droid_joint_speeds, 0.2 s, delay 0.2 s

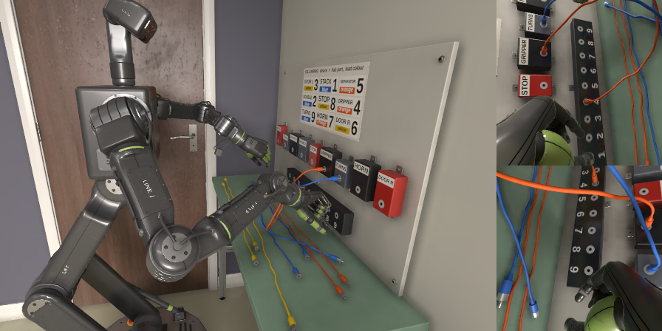R joints 22 41 -27 109 25 -53 -29, 563 -261 107, 58 -39 -72, 60 80 5, 13, tips 15 28 125, 15 67 126, 7 44 74, -10 40 66, -21 39 59. L joints 80 42 -92 126 25 -77 29, 494 124 183, 50 42 -76, -66 75 -1, 12, tips 15 -28 124, 16 -65 126, 6 -43 74, -10 -40 66, -21 -39 59. Torso joints 446. Base. Camera 176 -890 497, 23 93 -29, 97 -24 2

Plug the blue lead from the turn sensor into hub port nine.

[-0.07, -0.24, 0.06, -0.07, -0.50, -0.12, 0.28, 0.87, 0.000, 0.000, 0.000, 0.000, 0.000, 0.000, 0.000, 0.000, 0.000, 0.000, 0.000, 0.000, 0.000, 0.000, 0.000, -0.13, 0.06, -0.13, -0.04, -0.30, -0.48, 0.48, 0.88, 0.000, 0.000, 0.000, 0.000, 0.000, 0.000, 0.000, 0.000, 0.000, 0.000, 0.000, 0.000, 0.000, 0.000, 0.000, -0.002, 0.000, 0.000, 0.00]
